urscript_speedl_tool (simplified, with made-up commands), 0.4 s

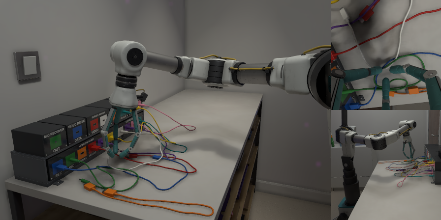R -150 323 743, -18 98 -3, 36 3 -93, 17, tips 0 -15 199, 13 8 200, -13 8 199. Base. Camera 393, 0 25 97, 100 1 0

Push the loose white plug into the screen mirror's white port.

speedl(in_tool([0.116, 0.009, 0.016, -0.10, 0.07, -0.29]), a=5)
rq_move(229)
set_thumb([0.000, 0.000, 0.000])
set_index([0.000, 0.000, 0.000])
set_middle([0.000, 0.000, 0.000])
set_base([0.000, 0.000, 0.000])
